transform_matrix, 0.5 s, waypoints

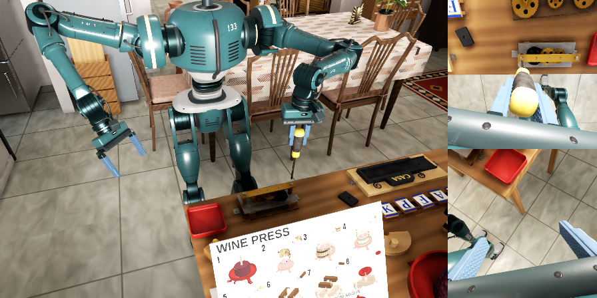R 339 -351 177, 36 36 -86, 71 -70 0, 110. L 486 158 258, 1 0 -100, -23 -97 0, 29. Base. Camera 1154 -261 816, -76 21 -61, 28 96 -1
right matrix: 0.603 0.711 0.362 0.339 0.610 -0.704 0.365 -0.351 0.514 0.001 -0.858 0.177; gripper: 0.110
left matrix: 0.972 -0.233 0.012 0.486 -0.234 -0.972 0.000 0.158 0.012 -0.003 -1.000 0.258; gripper: 0.029
base: 0.000 0.000 0.000

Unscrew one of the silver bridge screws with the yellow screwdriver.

right matrix: 0.603 0.711 0.362 0.339 0.610 -0.704 0.365 -0.351 0.514 0.000 -0.858 0.177
left matrix: 0.973 -0.230 0.013 0.487 -0.230 -0.973 0.000 0.158 0.013 -0.003 -1.000 0.252; gripper: 0.000
